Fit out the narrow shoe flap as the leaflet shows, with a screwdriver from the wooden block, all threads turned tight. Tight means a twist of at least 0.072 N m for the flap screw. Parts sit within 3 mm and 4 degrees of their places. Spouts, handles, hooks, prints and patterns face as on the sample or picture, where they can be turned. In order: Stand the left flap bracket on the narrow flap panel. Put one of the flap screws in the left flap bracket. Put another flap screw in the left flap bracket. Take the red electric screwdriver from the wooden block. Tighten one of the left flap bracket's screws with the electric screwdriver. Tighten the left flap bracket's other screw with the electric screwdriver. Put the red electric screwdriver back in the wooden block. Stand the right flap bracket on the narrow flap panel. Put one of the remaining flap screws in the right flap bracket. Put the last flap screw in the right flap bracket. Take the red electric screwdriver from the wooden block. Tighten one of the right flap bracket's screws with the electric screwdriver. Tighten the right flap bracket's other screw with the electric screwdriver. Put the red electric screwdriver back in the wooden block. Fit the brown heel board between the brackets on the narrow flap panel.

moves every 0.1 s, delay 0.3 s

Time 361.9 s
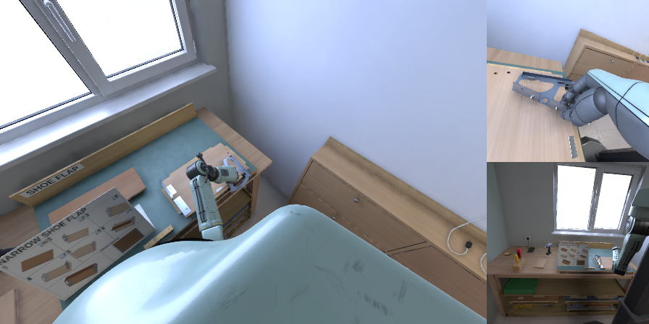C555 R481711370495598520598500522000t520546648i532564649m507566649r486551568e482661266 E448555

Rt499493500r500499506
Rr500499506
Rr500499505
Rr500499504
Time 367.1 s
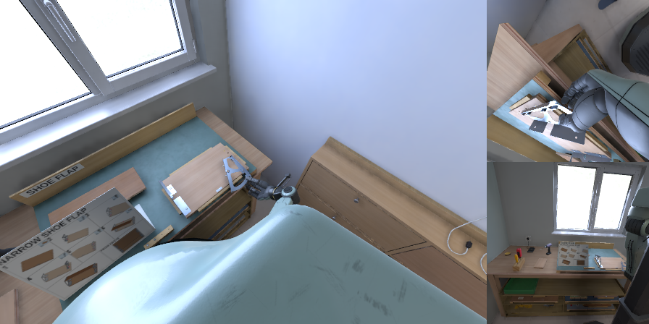C555 R507717369417500556500600500022t519535648i531576650m508577649r487549580e507661265 E448555

R500500500
hold
hold
hold
Rt500502500i500497500m500497500
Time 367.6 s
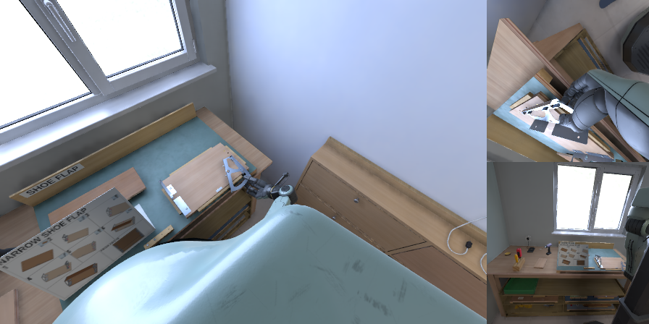C555 R506717370417500556500600500022t519535648i531576650m508577649r487549580e507661265 E448555

Rt500504500i500496500m500496500
Ri500496500m500496500
Rt500503500i499495500m500496500
Rt500503500i500496500m500496500
Ri500495500m500496500
Rt500503500i500495500m500496500
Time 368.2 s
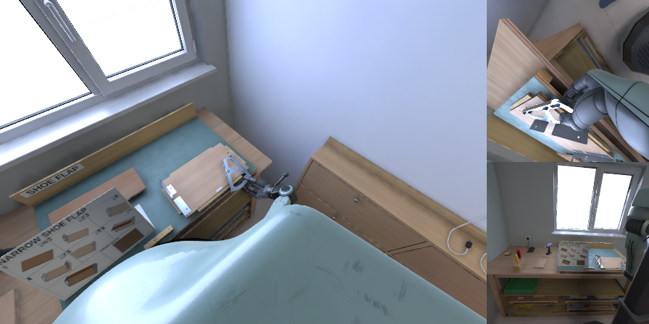C555 R506717370417500556500600500014t519539648i531572650m508572649r487549580e507661265 E448555

Rt500503500i500495500m500496500
Rt500503500i499500500m500496500
Rt500503501i500502500m500495500
Rt500503501m501500500
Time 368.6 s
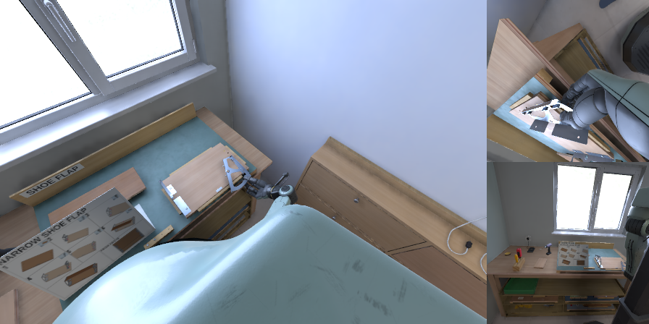C555 R506717370417500556500600500006t519542648i531566650m508567650r487549580e507661265 E448555

Rt500504500i500501500m500501500
Rt500506500
Rt501509497i499495499m499494498r500500499
Rt502520492i498489496m499487494r500500496
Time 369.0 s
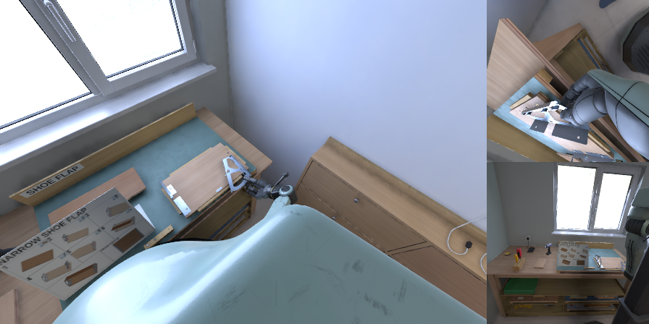C555 R506717370417500556500600500002t520546649i531568650m509566650r487549580e507661265 E448555

Rt504531484i497483493m498481490
Rt505534482i497483492m498481489r500500496
Rm499481490r500500497
Rm502481490r500500497
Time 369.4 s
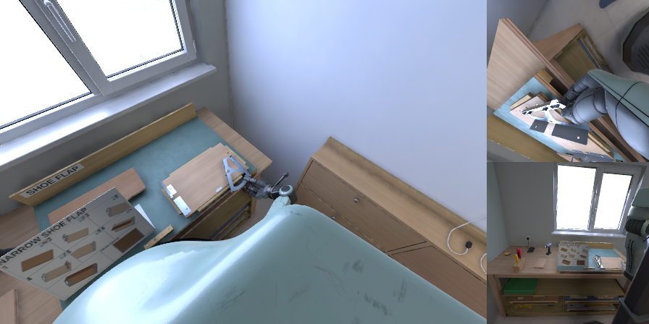C555 R506717370417500556500600500000t519550648i530565649m507565650r487549577e507661265 E448555

Rt504533483r500500497
Rr500501497
hold
Rr500501497
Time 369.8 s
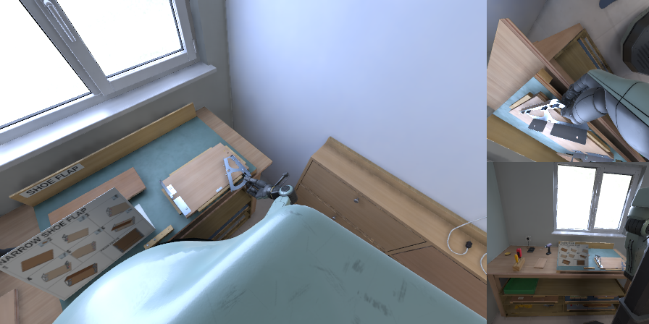C555 R506717370417500556500600500000t521551648i532565649m509565650r487549573e507661265 E448555

R499498500500500498500
R498494499501500495500r500501497
R498490499503500492500
R497488499503500491500
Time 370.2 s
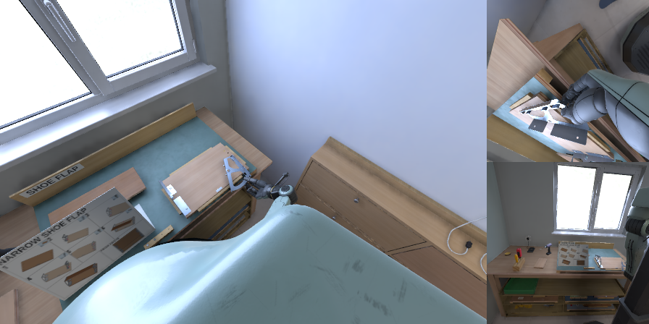C555 R506717370417501556501600500000t520551648i532565649m508565650r487550569e506661264 E448555

R496487499503500490500
R496488499504500489500
R497487499504500489500
R496487499503500490500
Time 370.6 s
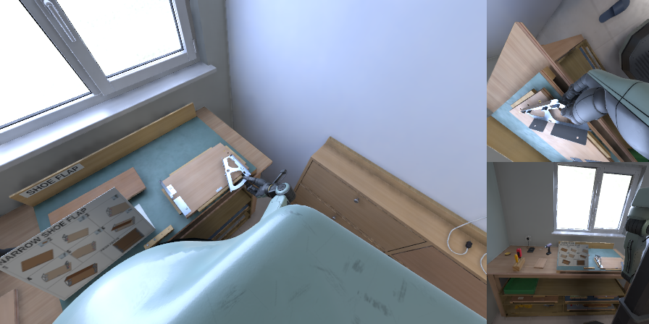C555 R505712369418511556516599503000t520551648i532565649m508565650r487551568e502663259 E448555

R496487499504500490500
R496488499504500490500
R496488498503500489500
R496487499504499489500
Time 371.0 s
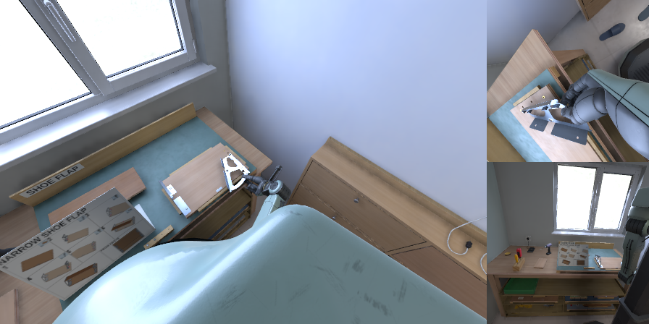C555 R503707369421522557533594509000t520550648i532565649m508564650r487551568e497664253 E448555

R496487500504499489500
R495485501505499487500
R494484502506499485500
R493484504507498484500
